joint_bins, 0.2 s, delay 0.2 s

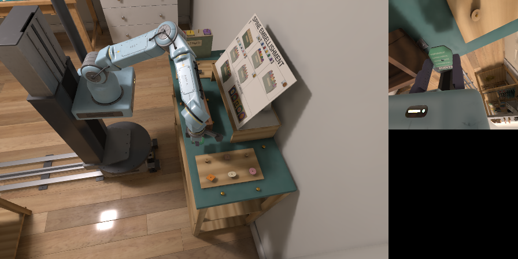R joints 6 60 -66 90 -95 -80 -50, 499 -380 874, 8 -2 -100, -21 -98 0, 41. Torso joints 458. Base. Camera 413 -837 1670, 8 55 -83, 99 -9 4

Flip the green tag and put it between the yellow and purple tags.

119 112 123 128 117 116 121 122 128 128 128 128
